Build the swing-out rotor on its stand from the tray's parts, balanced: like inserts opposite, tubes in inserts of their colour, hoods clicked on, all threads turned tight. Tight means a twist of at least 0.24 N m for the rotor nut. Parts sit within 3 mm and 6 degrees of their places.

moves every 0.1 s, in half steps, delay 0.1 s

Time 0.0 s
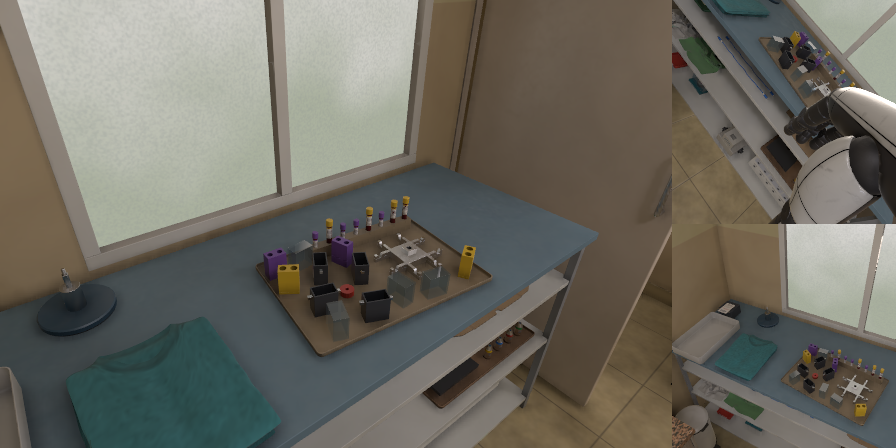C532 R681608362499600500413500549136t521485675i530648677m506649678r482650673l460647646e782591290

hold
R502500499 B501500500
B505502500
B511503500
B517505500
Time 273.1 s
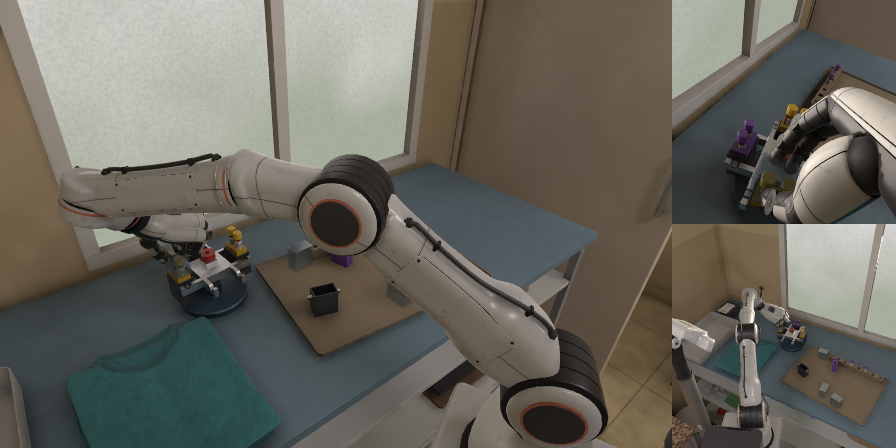C532 R418637438478593530574497567029t523541676i534592678m509592677r486561579l469559572e509566362

R502524501
R503528499t502532490i498482495
R503498499
hold
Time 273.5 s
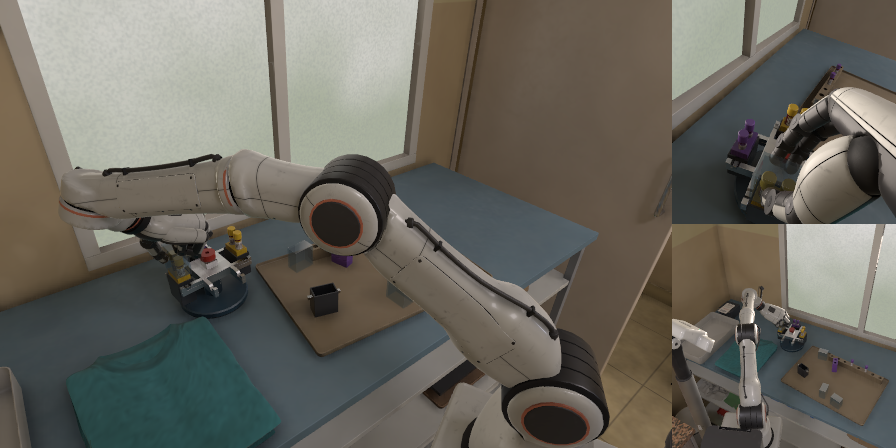C532 R419637438477593530574497567029t523542676i534593678m509592677r486561579l469559572e509566362

hold
hold
hold
hold
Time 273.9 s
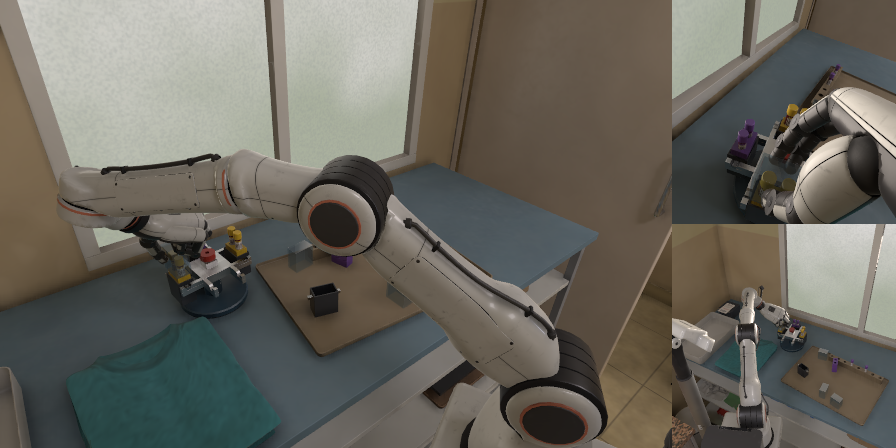C532 R418637438478593529574497567030t522541676i534592678m509592677r486561579l469559572e509566362

R503498499
R503494499t503533489
R503490499
R502488501
hold
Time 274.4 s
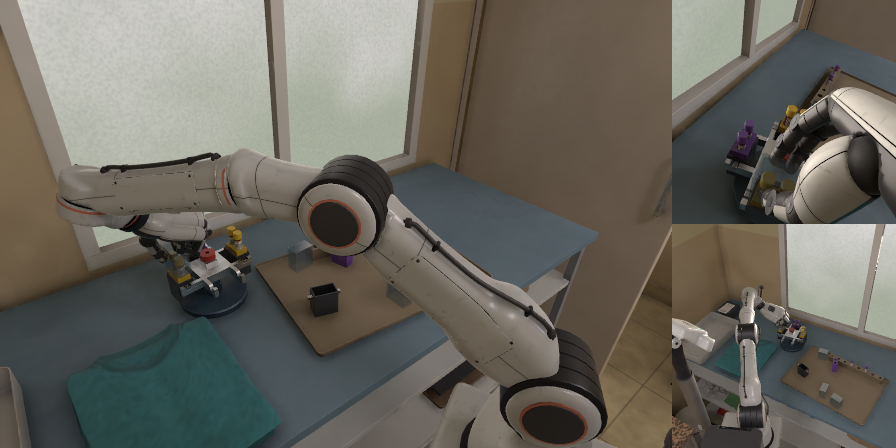C532 R418636438478593529575497567030t522541676i534592678m509592677r486561579l469559572e509566362

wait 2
Rt504533488
hold
R505502496
R508506495501498503500
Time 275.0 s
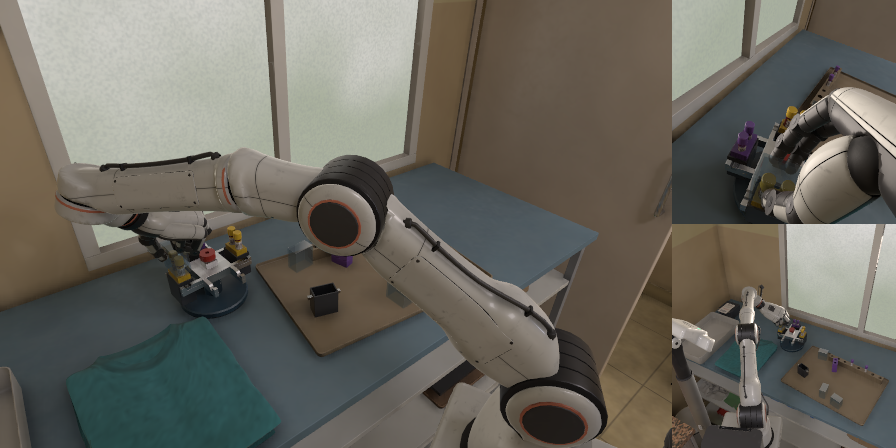C532 R418636438478593529574497567029t522541676i534592678m509592677r486561579l469559572e509566362

R505508496
R503508499
R502510501
R503510502
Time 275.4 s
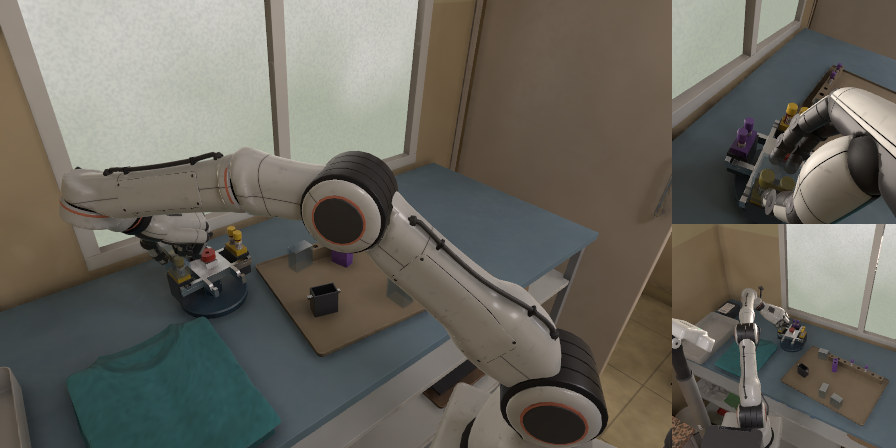C532 R419638437477593529574497567029t522541676i534592678m509592677r486561579l469559572e510565362

R503508502t505533488
R502508501
R503508499
R503512499
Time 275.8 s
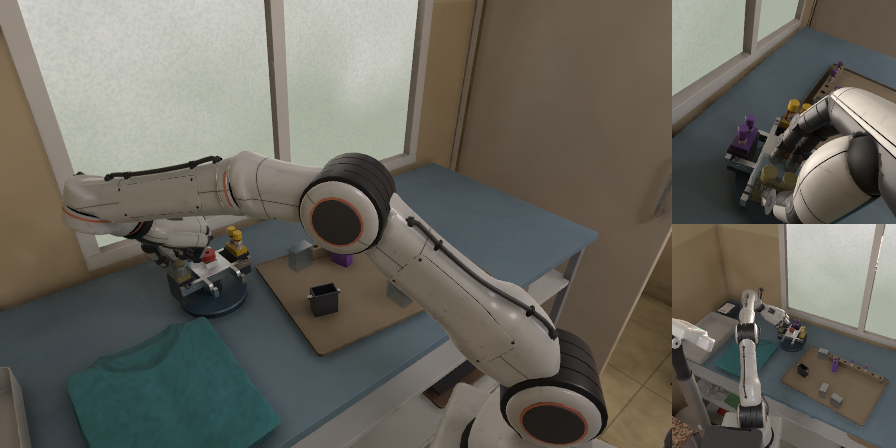C532 R419640438477593530574497567029t523541676i534592678m509592677r486561579l469559572e509565362

R503516499
R503522499498500499500
R503526499
R502528501t501532489
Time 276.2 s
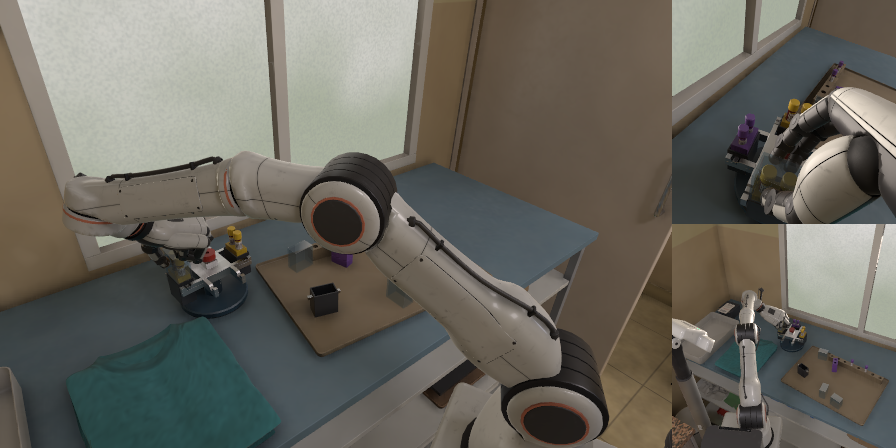C532 R419640438476592530574497567029t523542676i534592678m509592677r486561579l469559572e509565362

R502498501498500499500
hold
hold
hold
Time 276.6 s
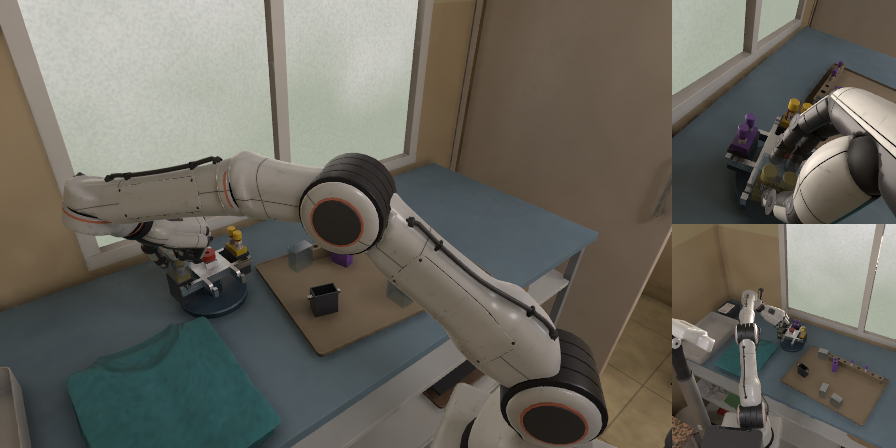C532 R418640438477593530574497567029t522541676i534592678m509592677r486561579l469559572e509565362

hold
hold
R503496499
R503494499
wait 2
R504496500500500500500t503533489
R504500500t503525493i498487496m499489496
Rt501509498i499495499m500496499
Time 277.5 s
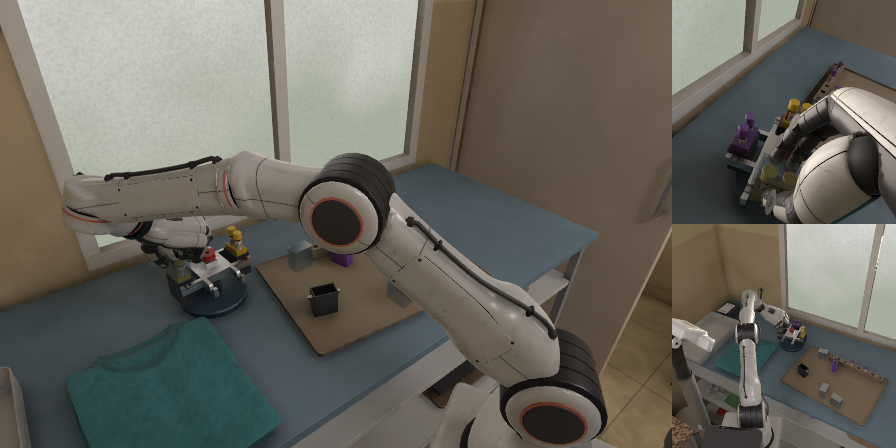C532 R419640438477593529574497567030t522541676i534592678m509592677r486561579l469559572e509565362

Rt500499500i500501500m500501500
R502500501i500502500
Rt500499500i500502500m500502500
Rt500499500i500502500m500502500
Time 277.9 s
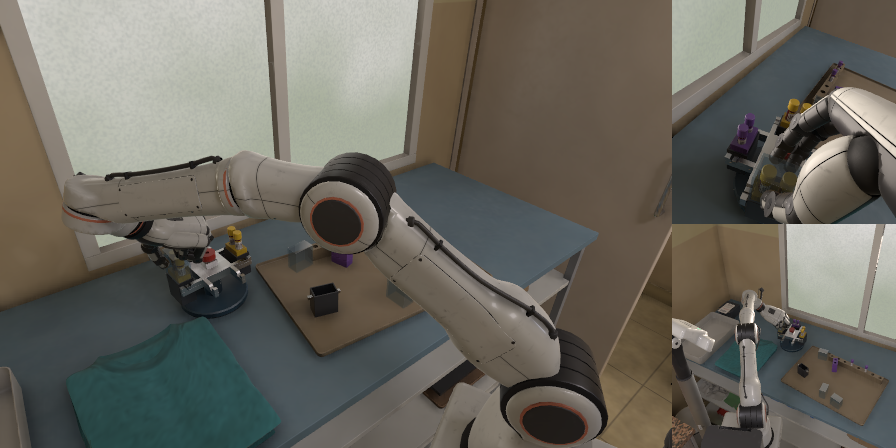C532 R419640438477593529574497567034t522539676i534594679m509594678r486561579l469559572e509565362

Rt500497500i500503500m500504500
hold
Rm500501500
Ri500501500m500499500r500500501l500500501
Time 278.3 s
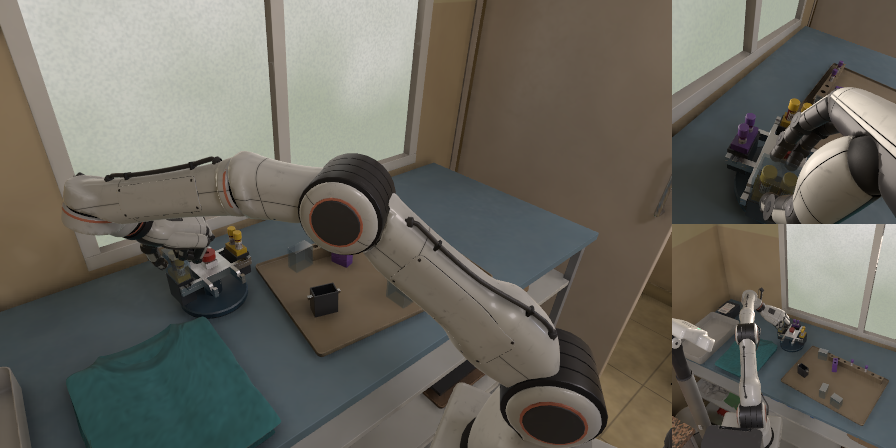C532 R419640438477593529574497567040t522536676i534597679m509598678r486561579l469559572e509565362

R503498499r500499502l500499502
Rt499500500r500497508l501497507
Ri499499499r500498505l501498505
Rr500498509l501498508
Rm500501500r500499507
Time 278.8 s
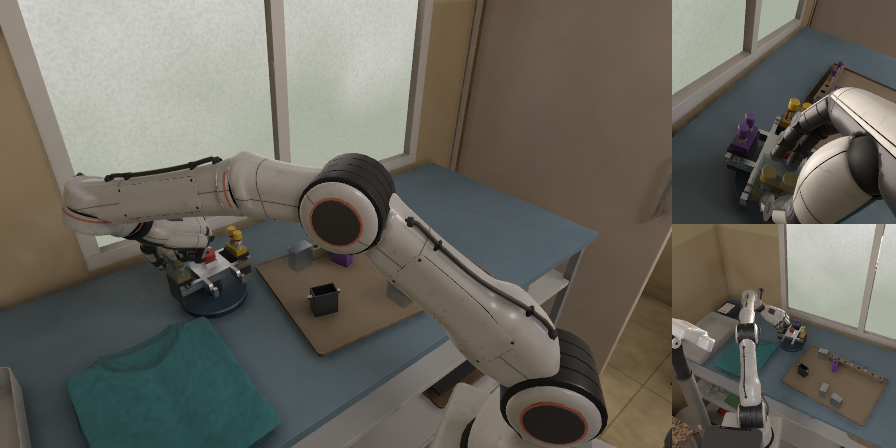C532 R419640438477593529574497567040t522536676i534598678m509596677r486559586l469557578e509565362

R503496499r500499507l501499505
R503482499r500500503
R506464501500498500500r500499502l501500502
R521438501498492499500
